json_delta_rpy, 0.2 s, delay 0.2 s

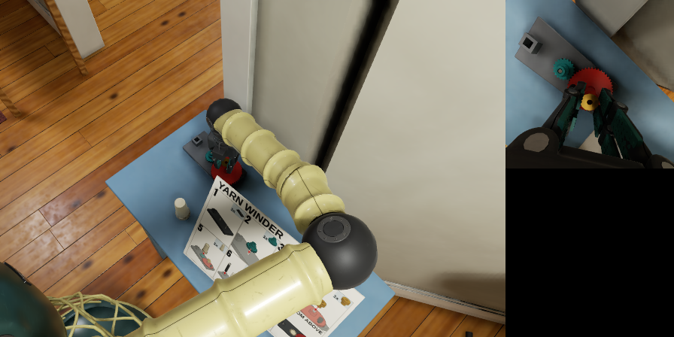R 731 -68 83, 0 0 -100, 23 -97 0, 24. Camera 298 -434 1167, 38 24 -89, 59 -80 4

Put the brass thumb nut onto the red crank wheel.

{"arm": {"grip": 0.14}}
